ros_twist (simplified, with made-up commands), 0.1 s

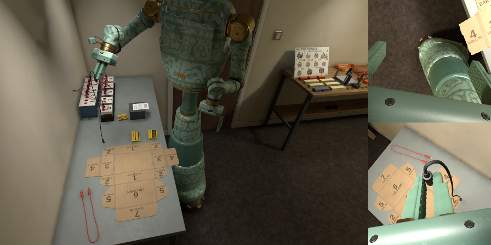R 487 -255 540, 67 -1 -74, -2 -100 -1, 11. L 283 235 322, 19 0 -98, 0 -100 0, 110. Base. Camera 1109 494 1036, -70 -33 -64, -47 88 6

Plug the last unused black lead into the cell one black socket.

right_twist: {linear: {x: 0.000, y: 0.000, z: 0.000}, angular: {x: 0.00, y: 0.00, z: 0.00}}
right_gripper: {position: 0.000}
left_twist: {linear: {x: 0.000, y: 0.000, z: 0.000}, angular: {x: 0.00, y: 0.00, z: 0.00}}
left_gripper: {position: 0.110}
cmd_vel: {linear: {x: -0.127, y: -0.095}, angular: {z: -0.16}}
